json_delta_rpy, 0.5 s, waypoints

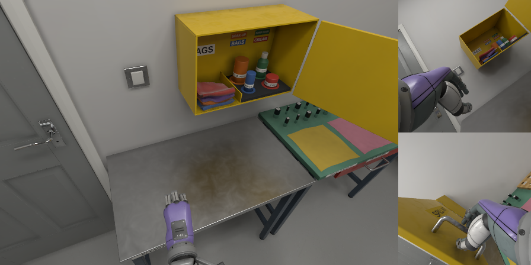R 452 -549 399, 36 93 0, 93 -36 0, 37, tips 15 21 124, 21 73 126, 4 73 126, -13 74 122. L 534 255 252, 70 -12 -71, -70 11 -71, 22, tips 15 -28 124, 21 -65 125, 4 -66 125, -12 -66 122. Base. Camera 258 321 824, 65 -28 -70, -37 -93 2

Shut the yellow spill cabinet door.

{"right": {"position": {"x": 0.0, "y": -0.1, "z": 0.0}, "grip": 0.20, "thumb": {"thumb_x": 0.1, "thumb_y": 6.8, "thumb_z": 0.0}, "index": {"index_x": 0.0, "index_y": -11.6, "index_z": 0.1}, "middle": {"middle_x": 0.0, "middle_y": -11.6, "middle_z": 0.1}, "ring": {"ring_x": 0.0, "ring_y": -11.8, "ring_z": 0.0}}, "left": {"index": {"index_x": -0.1, "index_y": 0.1, "index_z": 0.1}, "middle": {"middle_x": -0.1, "middle_y": -0.3, "middle_z": 0.1}, "ring": {"ring_x": 0.0, "ring_y": 0.0, "ring_z": -0.5}}, "base": {"forward": 0.0, "left": -0.1, "turn_left": 0.0}}
